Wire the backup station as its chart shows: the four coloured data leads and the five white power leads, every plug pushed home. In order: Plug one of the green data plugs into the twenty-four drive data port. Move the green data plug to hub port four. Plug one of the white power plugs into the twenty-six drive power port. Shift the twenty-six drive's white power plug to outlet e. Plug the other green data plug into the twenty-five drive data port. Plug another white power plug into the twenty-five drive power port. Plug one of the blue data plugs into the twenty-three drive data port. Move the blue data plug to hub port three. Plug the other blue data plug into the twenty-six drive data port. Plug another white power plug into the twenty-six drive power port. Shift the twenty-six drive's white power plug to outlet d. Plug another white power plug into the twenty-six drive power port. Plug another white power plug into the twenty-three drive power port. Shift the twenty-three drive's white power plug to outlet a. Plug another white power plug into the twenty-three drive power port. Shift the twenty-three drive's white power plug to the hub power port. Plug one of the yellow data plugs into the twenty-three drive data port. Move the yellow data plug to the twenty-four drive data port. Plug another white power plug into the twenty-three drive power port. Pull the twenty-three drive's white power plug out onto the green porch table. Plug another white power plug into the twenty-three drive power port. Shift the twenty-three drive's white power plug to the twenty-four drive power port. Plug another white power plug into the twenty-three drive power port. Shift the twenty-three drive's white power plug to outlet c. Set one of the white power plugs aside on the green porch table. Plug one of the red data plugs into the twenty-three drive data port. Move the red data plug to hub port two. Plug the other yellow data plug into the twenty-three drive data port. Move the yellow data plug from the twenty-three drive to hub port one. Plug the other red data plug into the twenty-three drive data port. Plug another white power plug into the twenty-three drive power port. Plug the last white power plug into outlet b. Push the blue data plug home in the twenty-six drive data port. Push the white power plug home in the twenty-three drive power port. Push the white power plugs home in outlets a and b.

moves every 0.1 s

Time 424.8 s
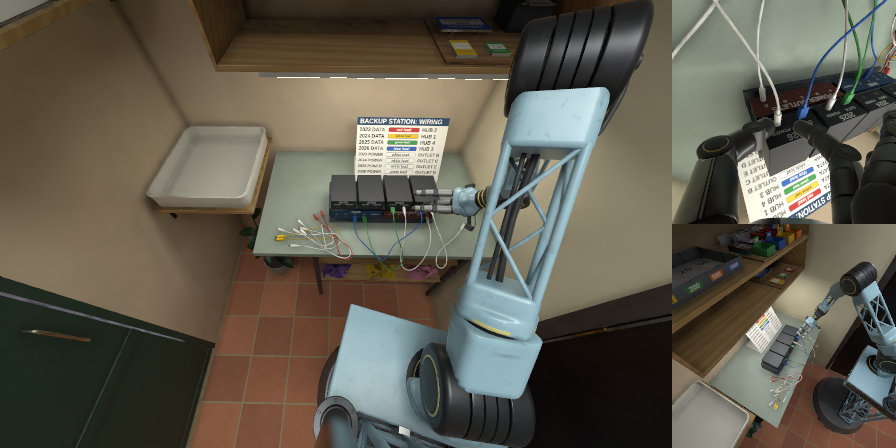C557 R600687393460581544410457497024t500475676i530624657m500523678r470625657e573535333

R496506497516507495500
R496506498515506495500
R498506499514506495500
R498506500513506495500
R498506501511505495500
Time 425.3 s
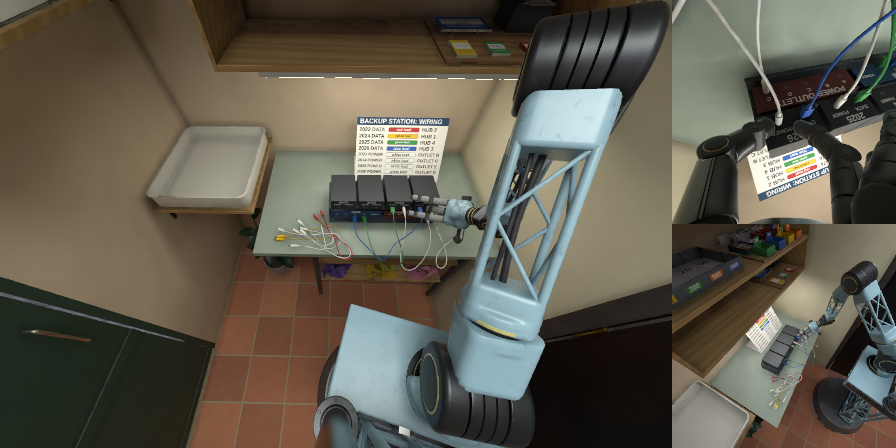C557 R599690392473570567406466498024t500475676i530624657m500523678r470625657e575536334

R499508502508504496500
R499509504506502498500
R499511504503501499500
R499509504
R499505502
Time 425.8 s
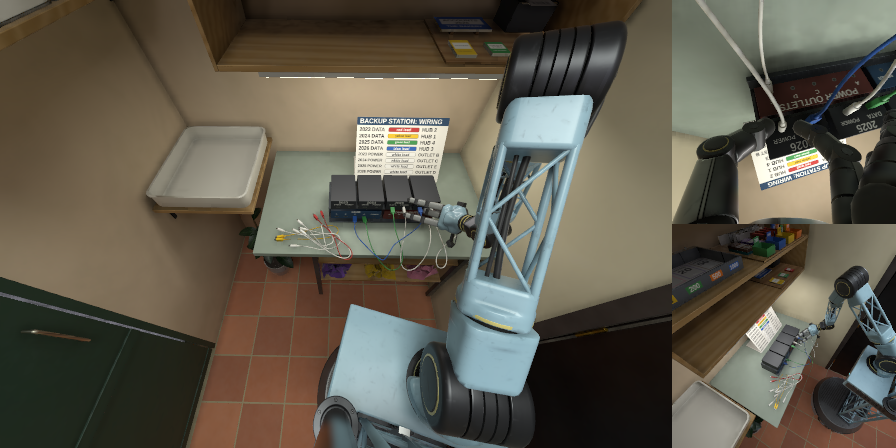C557 R599694394479565573404470498024t500475676i530624657m500523678r470625657e575541339

Re497503504
hold
hold
hold
R500499499t500501500m500499500
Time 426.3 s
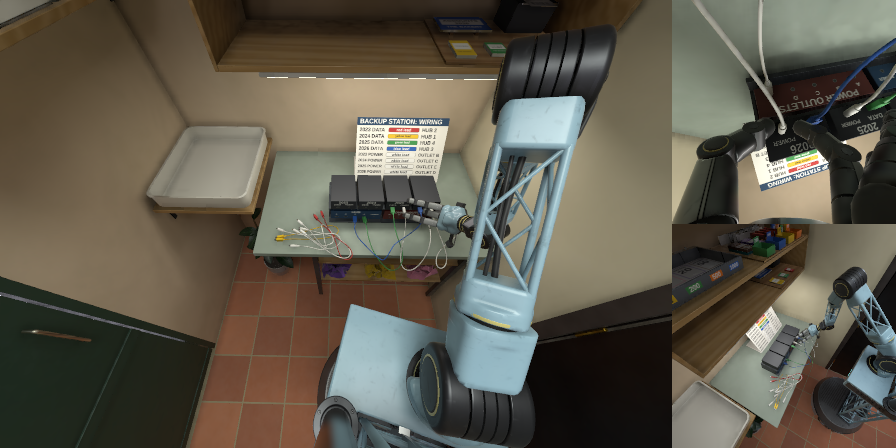C557 R598695394479565573404470498024t500475676i530624657m500523678r470625657e574542340

R501499499t500505500m500495500
R501499499m500494500
Rt500505500m500494500
Rt500505500m500494500
Rt500505500m500494500
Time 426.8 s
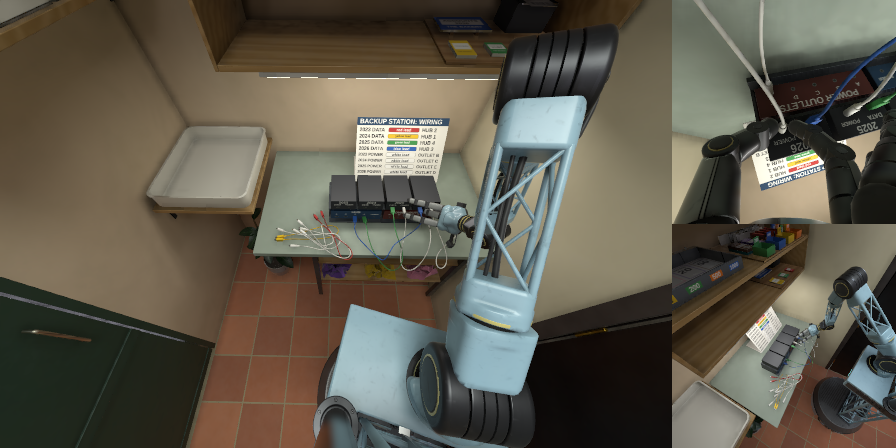C557 R599695394479565573404470498011t500481676i530624657m500515678r470625657e574542340

Rt500501500m500494500
Rm500494500
Rt500512495i500497502m500483492r500497503
Rt500524489i500493506m500467481r500493506
Rt500533482i500493506m500456469r500493506
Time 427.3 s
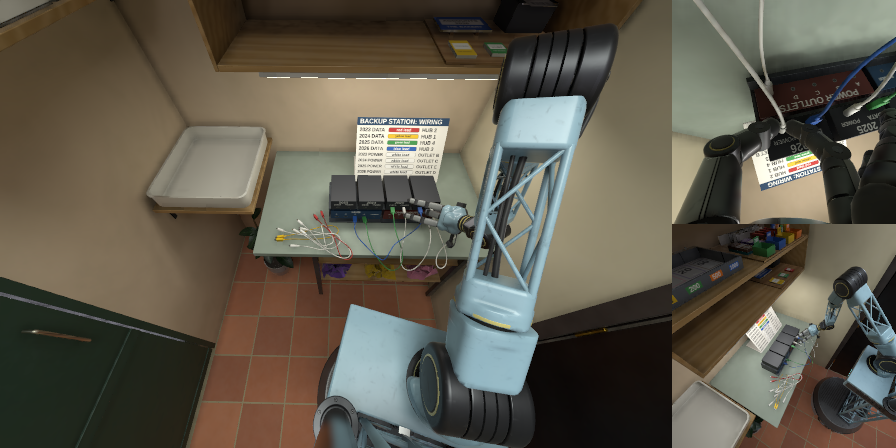C557 R599695394479565573404470498005t500483676i530620660m500511678r470621660e574542340

Ri500492506m500457471r500492506
Rt500532483i500492506r500492506
Ri500492506m500456471r500492506
Ri500509493r500509493
Ri500514489r500513489
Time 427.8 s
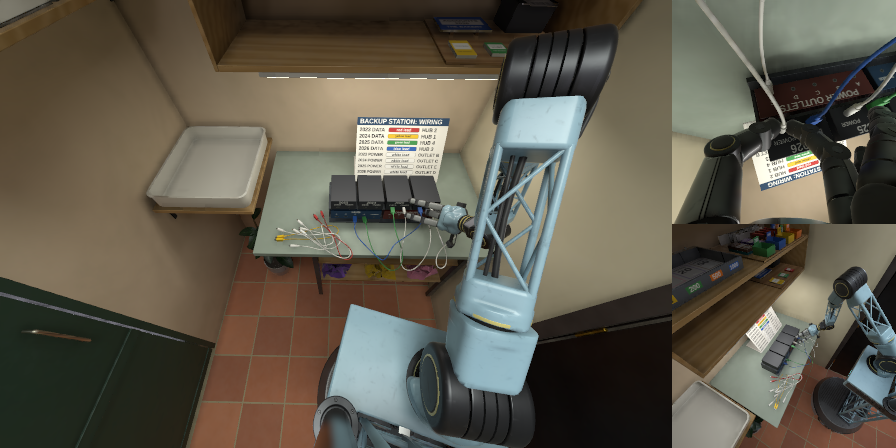C557 R599695394479565573404470498004t500484675i530613666m500511678r470614666e574542340

hold
hold
Rr500505495
Rr500506494
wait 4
R500499497
R500499494
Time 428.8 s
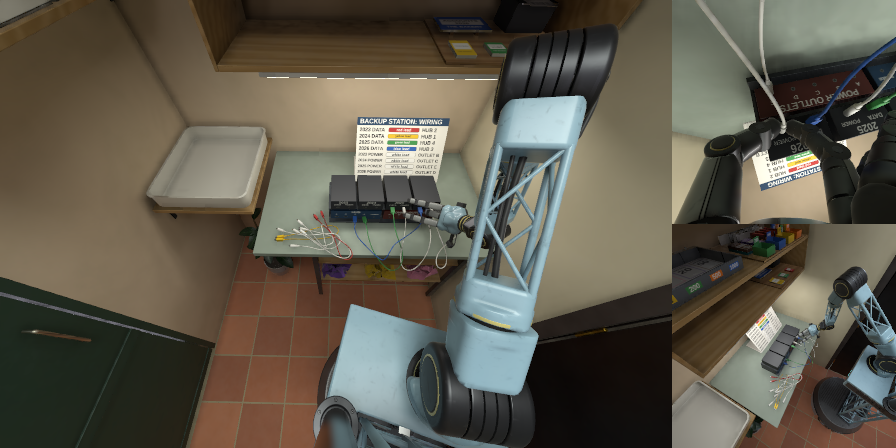C557 R599695394479564573404470498004t500484675i530626656m500511678r470623658e574542340

R500500491
R500500489
R500500486
R500499488
R500500493
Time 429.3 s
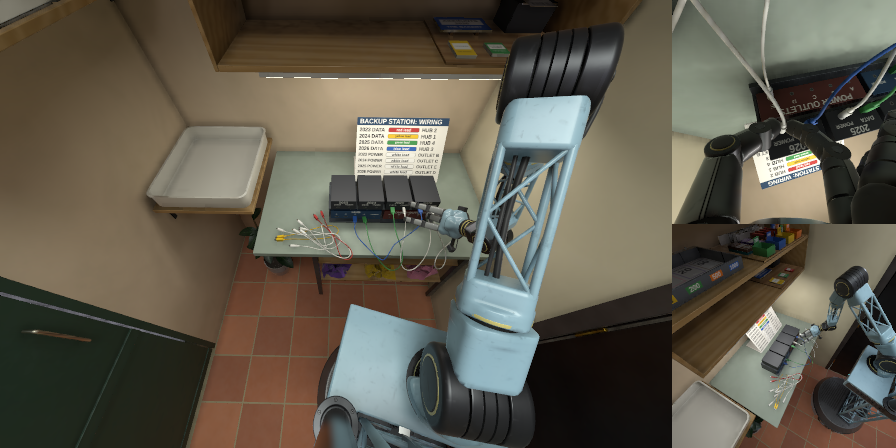C557 R599695389479565573404471498004t500484675i530626656m500511678r470623658e575542339

hold
hold
hold
R499500493499501499500
R497499487498502497500
R491497485497502495500
